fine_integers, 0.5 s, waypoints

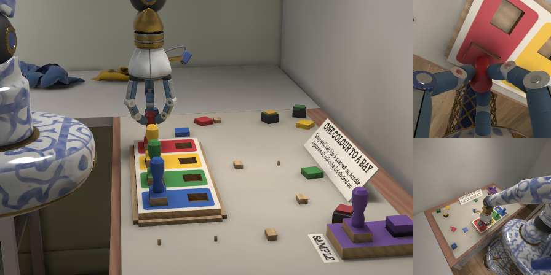R 339 206 103, -1 1 -100, -1 -100 -1, 19, tips 0 -18 145, 15 6 145, -15 10 145. Base. Camera 296 -1082 507, 12 94 -33, 99 -12 0
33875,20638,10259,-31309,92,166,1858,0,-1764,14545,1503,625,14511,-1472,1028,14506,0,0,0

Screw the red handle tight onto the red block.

33961,20528,9788,-31274,1312,157,365,0,-472,13947,-398,525,13611,-372,-772,13606,-2,7,0
